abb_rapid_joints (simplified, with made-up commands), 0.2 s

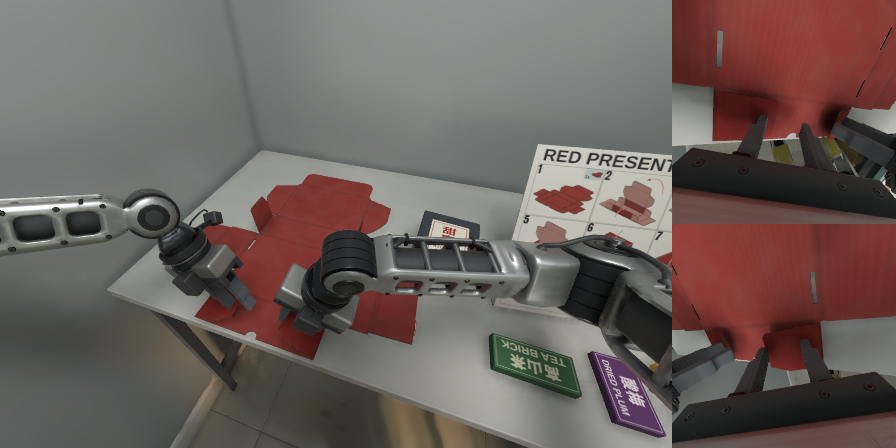R joints 63 17 -87 111 57 -72 108, 333 79 34, 10 38 -92, -23 -89 -39, 45. L joints 86 62 -108 113 101 -59 29, 363 195 37, -10 -38 -92, -23 -89 39, 45. Torso joints 369. Base. Head 3 43. Camera 123 4 467, 73 4 -69, 5 -100 0
T_ROB_R: MoveAbsJ [63.3,16.7,-87.2,111.5,57.1,-72.3,108.2], v10, fine, tool0;
T_ROB_R: g_MoveTo 45.1;
T_ROB_L: MoveAbsJ [85.7,62.4,-107.5,112.9,100.7,-58.5,29.0], v10, fine, tool0;
T_ROB_L: g_MoveTo 45.0;
Set_torso [369.0];
Set_base [0.0,0.0,0.0];
Set_head [2.8,43.4];

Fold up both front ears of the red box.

T_ROB_R: MoveAbsJ [67.1,17.9,-84.3,115.2,62.9,-78.6,109.3], v200, fine, tool0;
T_ROB_R: g_MoveTo 60.3;
T_ROB_L: MoveAbsJ [89.7,65.0,-105.6,114.3,101.5,-64.6,29.5], v200, fine, tool0;
T_ROB_L: g_MoveTo 60.2;
Set_base [0.1,0.0,0.0];
